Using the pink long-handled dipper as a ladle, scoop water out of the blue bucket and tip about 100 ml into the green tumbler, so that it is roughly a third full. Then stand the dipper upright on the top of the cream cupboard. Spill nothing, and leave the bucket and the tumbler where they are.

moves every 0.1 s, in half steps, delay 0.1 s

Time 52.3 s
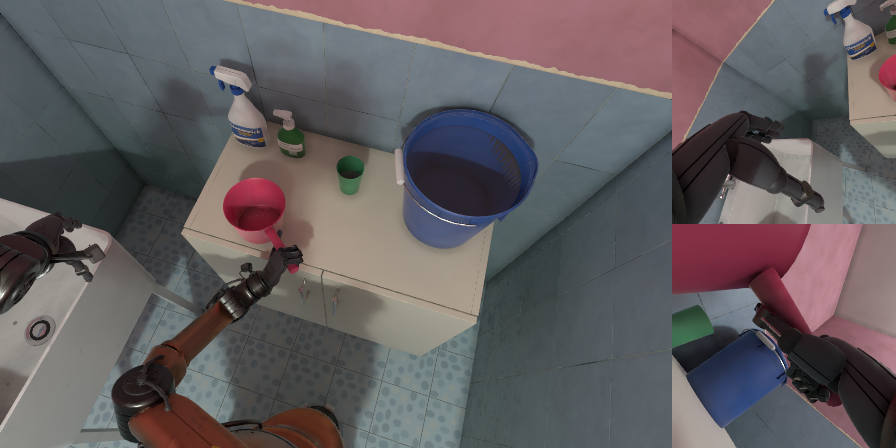C566 R480727331587529539518406530000t582549560i516532555m506530554r493528551e419688246 L394655305500600500546500411080t513510603i518411604m503411605r489410602e396589204

hold
hold
hold
hold
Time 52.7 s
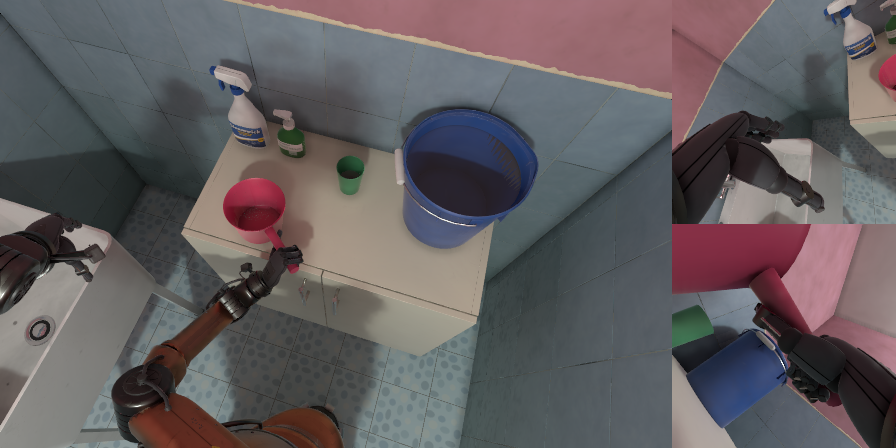C566 R480727331587529539518406530000t582549560i516532555m506530554r493528551e419688246 L394655305500600500546500411080t513510603i518411604m503411605r489410602e396589204

hold
hold
hold
hold
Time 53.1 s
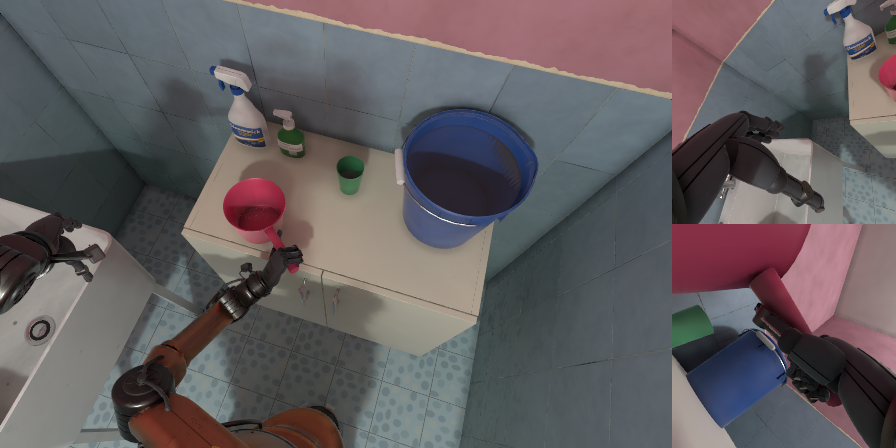C566 R480727331587529539518406530000t582549560i516532555m506530554r493528551e419688246 L394655305500600500546500411080t513510603i518411604m503411605r489410602e396589204

hold
hold
hold
hold
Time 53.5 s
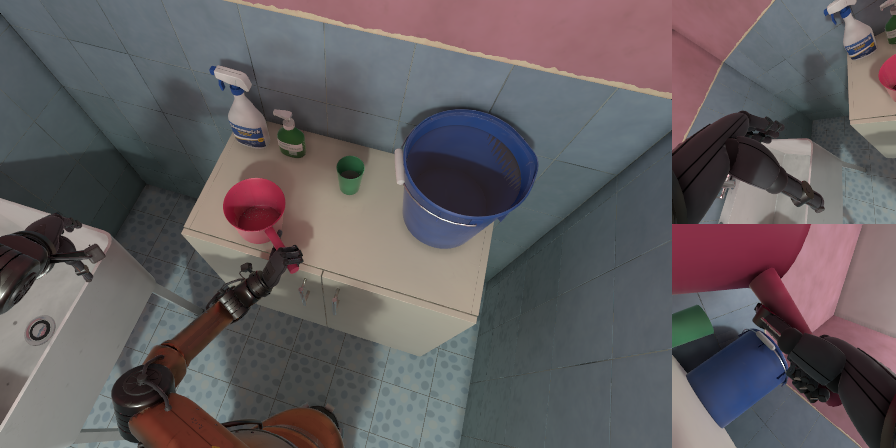C566 R480727331587529539518406530000t582549560i516532555m506530554r493528551e419688246 L394655305500600500546500411080t513510603i518411604m503411605r489410602e396589204

hold
hold
hold
hold
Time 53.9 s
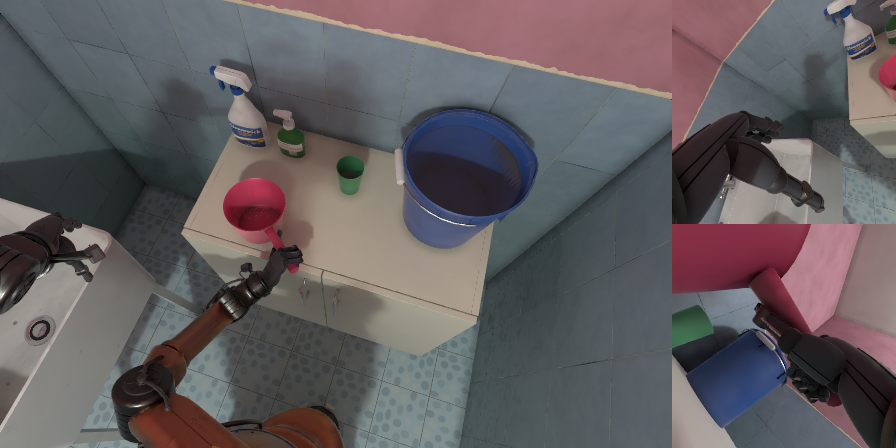C566 R480727331587529539518406530000t582549560i516532555m506530554r493528551e419688246 L394655305500600500546500411080t513510603i518411604m503411605r489410602e396589204

Rt500504496i501502500m499502500r499502499
Rt500500501i500500499m500500499r500500501
Rt502499500i500501501m500501501r500501501e512500519
Rt503498499i500502501m500502501r500502501
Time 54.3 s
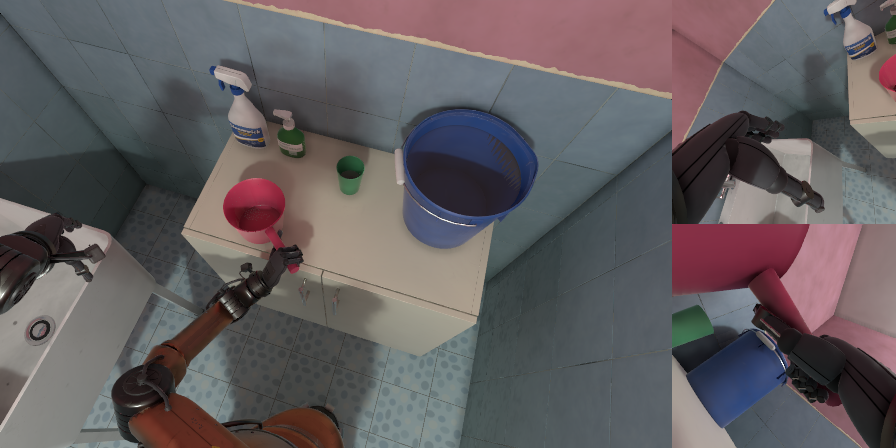C566 R480727331587529539518406530000t583548561i517532556m506530555r492528552e419688246 L394655305500600500546500411080t513510603i518411604m503411605r489410602e396589204

Rt504487508i501503515m499506514r499505514
Rt483461530i502519543m497537544r497532545
Rt454446538i502553546m498567543r495565544
Rt440456532i500558530m499554532r498566529
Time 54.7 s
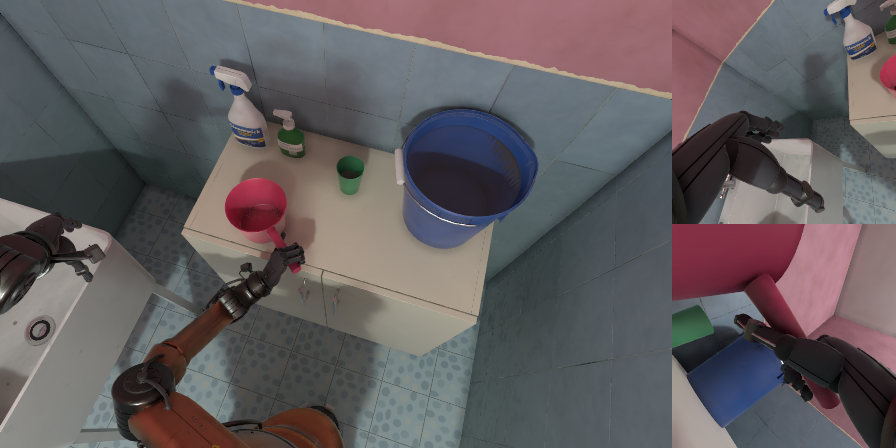C566 R480727331587529539518406529003t581524580i517537586m504542586r491538584e419687246 L394655305500600500546500411080t513510603i518411604m503411605r489410602e396588204

Rt450476515i500538507m500530508r500538506
Rt468492504i499513497m500505500r501508500
Rm500501500
Rt490499500r500499501
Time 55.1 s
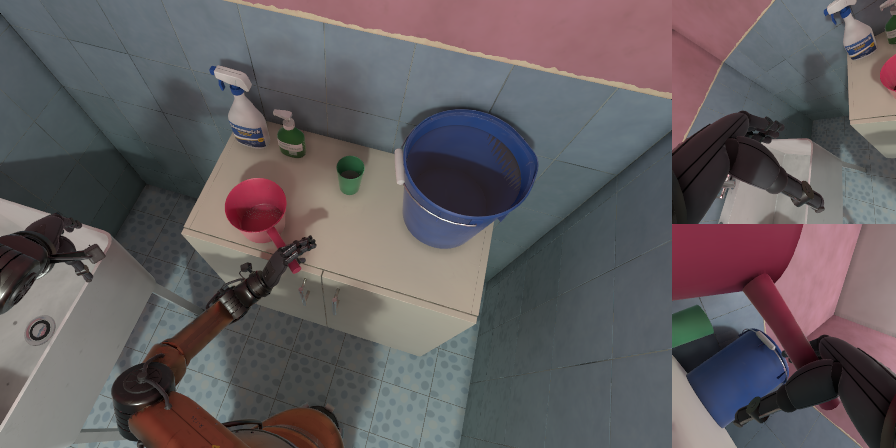C566 R480727331587529539518406529081t522490604i518585606m503587605r489590602e419687246 L394655305500600500546500411080t513510603i518411604m503411605r489410602e396588204

Rt494499500i500503499m500502500
R500500496t495500500i500503499e511498522
R500498496t497500500e511496524
Re512494525
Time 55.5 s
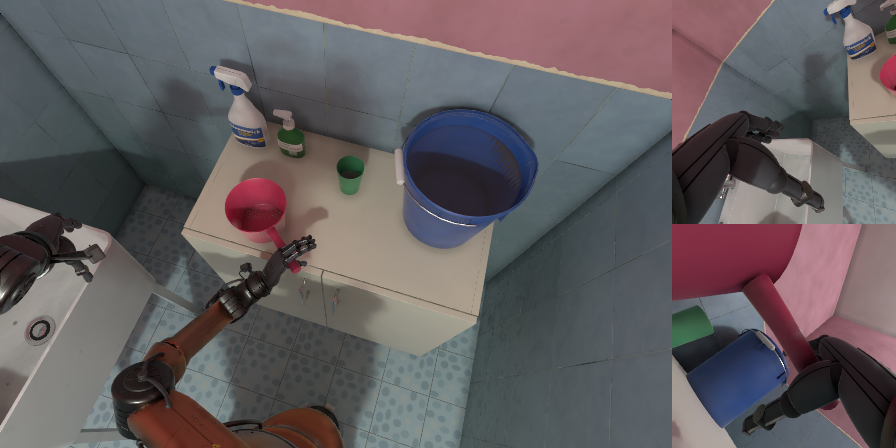C566 R480727331587529539518406529081t514490603i518588605m503589605r489589602e419686247 L394655305500600500546500411080t513510603i518411604m503411605r489410602e396588204

R499498496r500501500
Re511496524
R499498496
Re514496525
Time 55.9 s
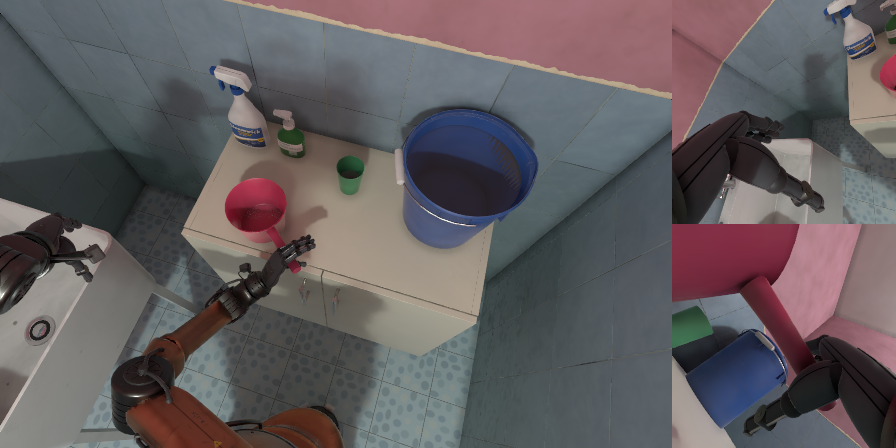C566 R479727331587529539518406529081t513490603i518589604m503589605r489590602e419683249 L394655305500600500546500411080t513510603i518411604m503411605r489410602e396588204

R496498495
R491496493e510494520
R480492488e504490511
R469486482
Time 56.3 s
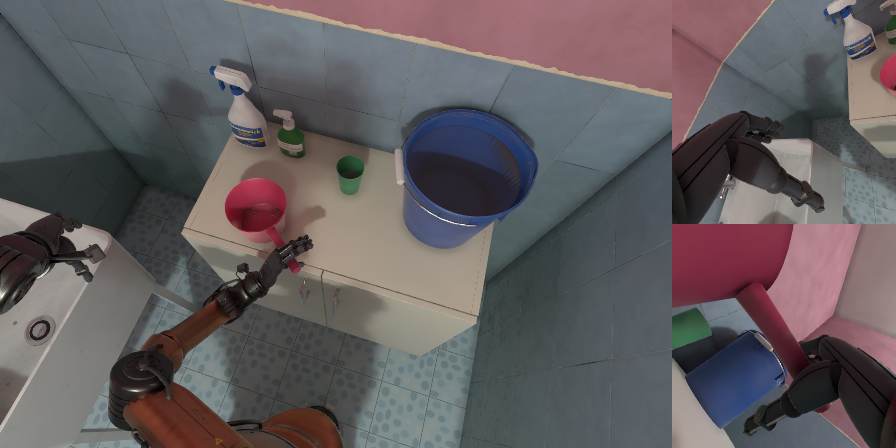C566 R478726330587529539518406529081t513490603i518589604m503590605r489590602e419680250 L394655305500600500546500411080t513510603i518411604m503411605r489410602e396588204

R454480475
R443474469
R438466468
R436456467
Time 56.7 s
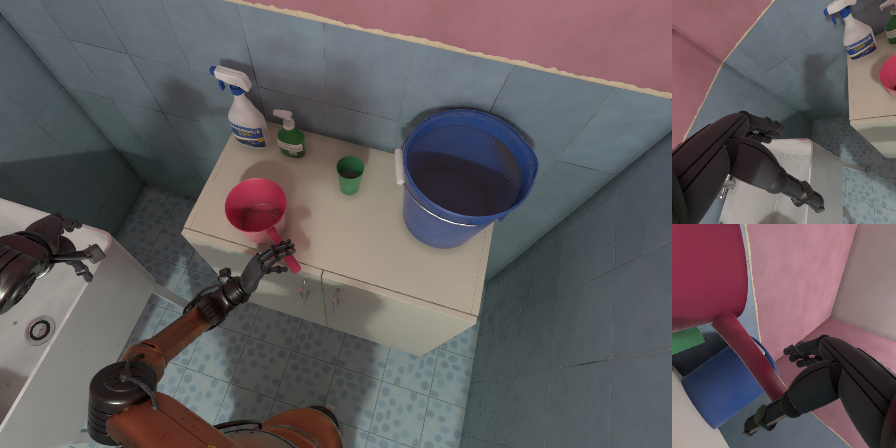C566 R467721325587529539518406530081t513490603i518589604m503589605r489590602e415675246 L394655305500600500546500411080t513510603i518411604m503411605r489410602e396588204

R441452469
R449452473
R462460478
R475470484
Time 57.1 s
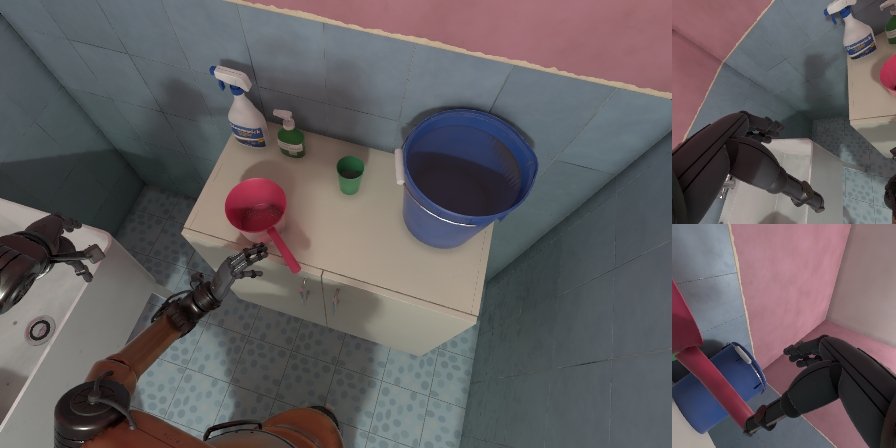C566 R454711319587529539518406530081t513490603i518589604m503590605r489590602e410666238 L394655305500600500546500411080t513510603i518411604m503411605r489410602e396588204

R487484490
R495494493
hold
hold
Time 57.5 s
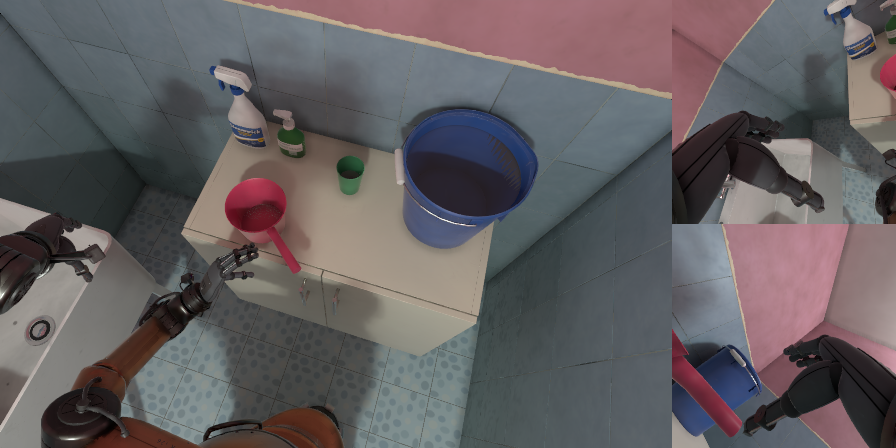C566 R452708318587529539518406530081t513490603i518589604m503590605r489590602e409662235 L394655305500600500546500411080t513510603i518411604m503411605r489410602e396588204

hold
hold
hold
hold
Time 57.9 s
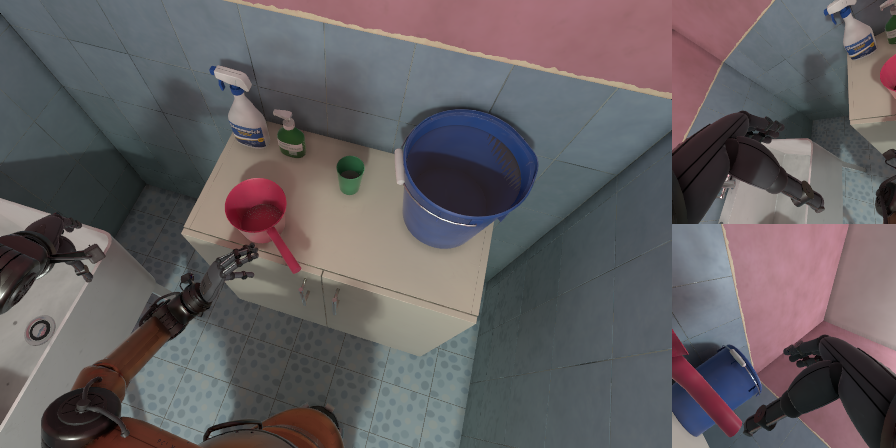C566 R452708318587529539518406530081t513490603i518589604m503590605r489590602e409662235 L394655305500600500546500411080t513510603i518411604m503411605r489410602e396588204

hold
hold
hold
hold
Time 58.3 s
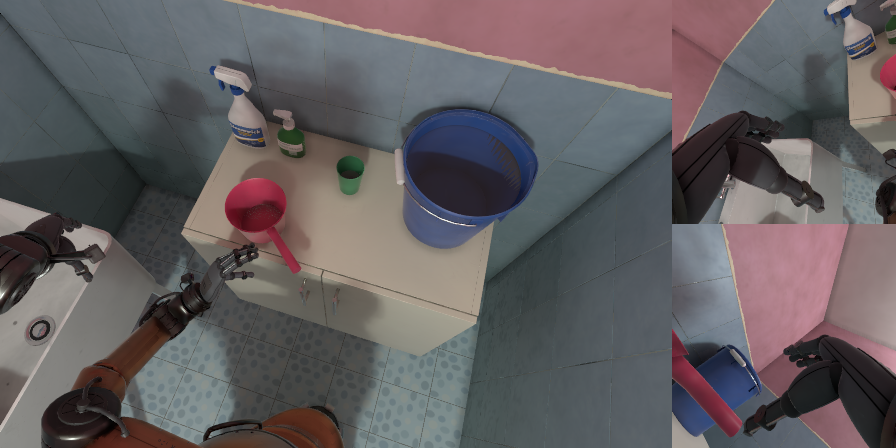C566 R452708318587529539518406530081t513490603i518589604m503590605r489590602e409662235 L394655305500600500546500411080t513510603i518411604m503411605r489410602e396588204

hold
hold
hold
hold
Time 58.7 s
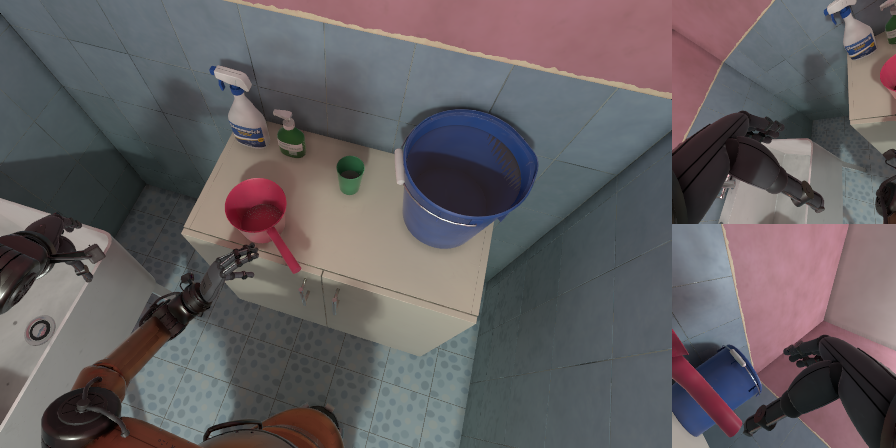C566 R452708318587529539518406530081t513490603i518589604m503590605r489590602e409662235 L394655305500600500546500411080t513510603i518411604m503411605r489410602e396588204

hold
hold
hold
hold
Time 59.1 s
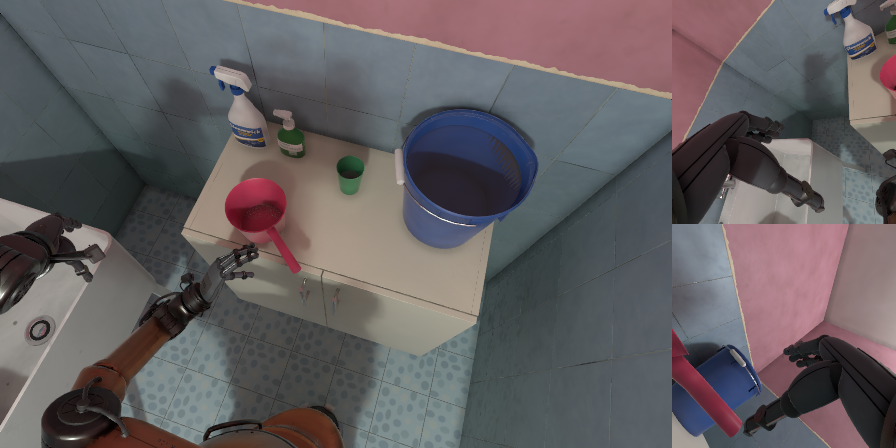C566 R452708318587529539518406530081t513490603i518589604m503590605r489590602e409662235 L394655305500600500546500411080t513510603i518411604m503411605r489410602e396588204

done
